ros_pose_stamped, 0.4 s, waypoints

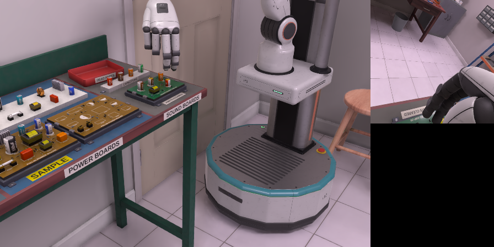R 685 -8 915, 1 2 -100, 64 77 3, 25, tips 22 43 176, 33 90 178, 9 89 178, -14 57 94, -30 56 84. Camera 1552 881 1377, -64 -60 -48, -69 72 1
pose: {position: {x: 0.6845, y: -0.0075, z: 0.9150}, orientation: {x: 0.339, y: 0.941, z: 0.012, w: 0.003}}
gripper: {position: 0.0252}
thumb: {thumb_x: 0.0216, thumb_y: 0.0431, thumb_z: 0.1761}
index: {index_x: 0.0332, index_y: 0.0898, index_z: 0.1784}
middle: {middle_x: 0.0086, middle_y: 0.0893, middle_z: 0.1778}
ring: {ring_x: -0.0138, ring_y: 0.0571, ring_z: 0.0936}
little: {little_x: -0.0305, little_y: 0.0558, little_z: 0.0842}

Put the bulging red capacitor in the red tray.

pose: {position: {x: 0.6989, y: -0.0007, z: 0.8718}, orientation: {x: 0.339, y: 0.941, z: 0.012, w: 0.003}}
gripper: {position: 0.0254}
thumb: {thumb_x: 0.0217, thumb_y: 0.0430, thumb_z: 0.1761}
index: {index_x: 0.0332, index_y: 0.0900, index_z: 0.1785}
middle: {middle_x: 0.0086, middle_y: 0.0884, middle_z: 0.1771}
ring: {ring_x: -0.0139, ring_y: 0.0572, ring_z: 0.0936}
little: {little_x: -0.0302, little_y: 0.0558, little_z: 0.0844}
